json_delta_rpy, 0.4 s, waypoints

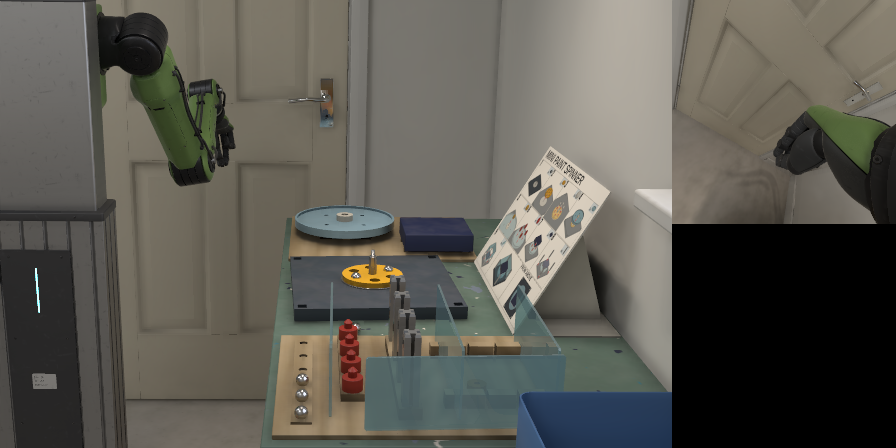R 604 -270 124, -2 -17 -98, 99 -11 0, 0, tips 15 42 124, 24 52 125, 6 52 125, -10 41 60. Base. Camera -1844 -535 627, 96 -2 -27, -1 -100 1

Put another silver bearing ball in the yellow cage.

{"arm": {"position": {"x": -0.3, "y": 0.1, "z": 0.2}, "rotation": {"roll": 0.2, "pitch": -0.1, "yaw": 0.1}, "thumb": {"thumb_x": 0.0, "thumb_y": 3.0, "thumb_z": -1.0}, "index": {"index_x": -1.0, "index_y": -1.8, "index_z": -1.1}, "middle": {"middle_x": -0.2, "middle_y": -2.3, "middle_z": -1.3}, "ring": {"ring_x": 0.0, "ring_y": -0.7, "ring_z": 0.6}}, "base": {"forward": -33.3, "left": 0.0, "turn_left": -0.1}}
